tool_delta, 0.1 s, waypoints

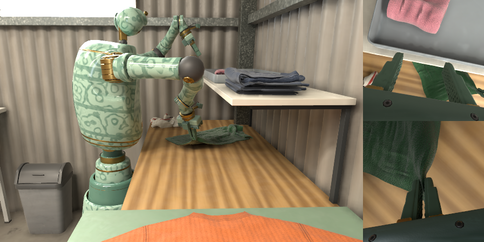R 61 384 1277, 23 91 34, 84 -1 -55, 6. L 100 -14 1654, 55 83 1, 2 0 -100, 60. Base. Camera 1229, 0 23 97, 100 0 0

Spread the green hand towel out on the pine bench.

R466522480507497486502 L500499500 B500500500
